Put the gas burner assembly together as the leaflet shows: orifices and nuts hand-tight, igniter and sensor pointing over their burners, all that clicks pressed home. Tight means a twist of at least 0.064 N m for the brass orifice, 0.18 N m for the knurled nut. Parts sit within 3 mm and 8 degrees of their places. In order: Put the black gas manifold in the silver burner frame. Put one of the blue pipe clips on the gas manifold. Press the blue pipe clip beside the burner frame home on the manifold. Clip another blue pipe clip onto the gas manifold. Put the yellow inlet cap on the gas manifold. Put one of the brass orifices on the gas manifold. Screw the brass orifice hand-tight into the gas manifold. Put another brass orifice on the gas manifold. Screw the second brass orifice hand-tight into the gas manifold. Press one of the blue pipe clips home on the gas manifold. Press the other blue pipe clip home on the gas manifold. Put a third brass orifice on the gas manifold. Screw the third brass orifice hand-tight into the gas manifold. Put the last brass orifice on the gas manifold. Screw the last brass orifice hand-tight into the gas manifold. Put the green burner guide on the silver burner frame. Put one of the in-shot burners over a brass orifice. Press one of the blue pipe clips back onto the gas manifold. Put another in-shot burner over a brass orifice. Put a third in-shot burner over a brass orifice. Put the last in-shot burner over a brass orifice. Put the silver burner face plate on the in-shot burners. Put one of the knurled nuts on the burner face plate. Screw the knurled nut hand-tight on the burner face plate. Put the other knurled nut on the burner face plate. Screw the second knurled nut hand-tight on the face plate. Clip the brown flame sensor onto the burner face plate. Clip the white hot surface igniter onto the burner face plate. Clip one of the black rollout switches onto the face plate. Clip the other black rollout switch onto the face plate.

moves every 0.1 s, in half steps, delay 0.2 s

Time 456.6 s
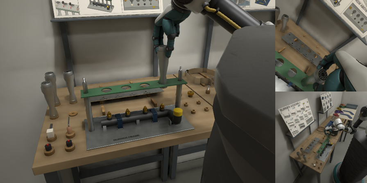C526 R519536393499600500465499594031t515523624i524569625m506569625r490543556l478542551e590531342

R497498497
Ri498489497
hold
R497498497
R497510497
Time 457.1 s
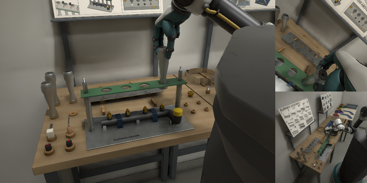C526 R519537393499600500465499594031t515523624i524569625m506569625r490543556l478542551e590531341

R497522497
R499534499
R499540499
R500544497
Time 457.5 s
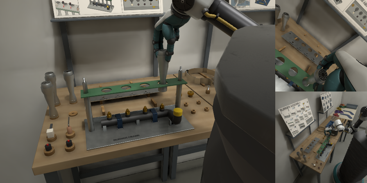C526 R519540393499600500465499594031t515523624i524569625m506569625r490543556l478542551e591531340

R497540497
R497534497
R499526499
R499514499
